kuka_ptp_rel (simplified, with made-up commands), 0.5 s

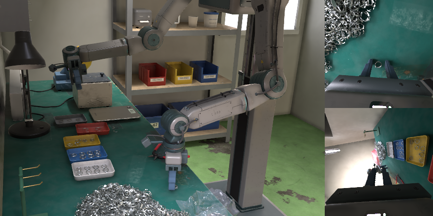R joints 35 0 48 71 -87 -1, 679 -46 232, 1 94 -34, -11 -34 -94, 18. L joints 3 20 75 20 -79 -26, 462 413 17, 0 -1 -100, -35 -94 1, 36. Torso joints 878. Camera 893 1412 657, -34 -88 -33, -94 35 4

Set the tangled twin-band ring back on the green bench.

R: PTP_REL {A1 0.03, A2 0.00, A3 -0.06, A4 0.00, A5 0.01, A6 -0.02}
L: PTP_REL {A1 -1.35, A2 2.66, A3 9.51, A4 2.36, A5 -7.66, A6 3.09}
